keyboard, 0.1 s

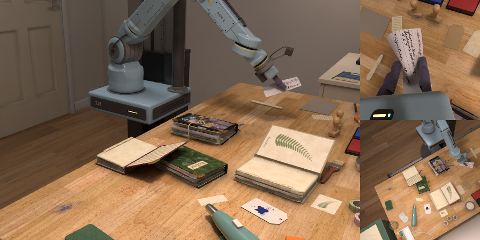R 361 361 1290, 71 71 2, 3 0 -100, 39. Base. Camera 517, 1 36 93, 100 -2 0

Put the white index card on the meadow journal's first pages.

> x1 B 4 0 0.0
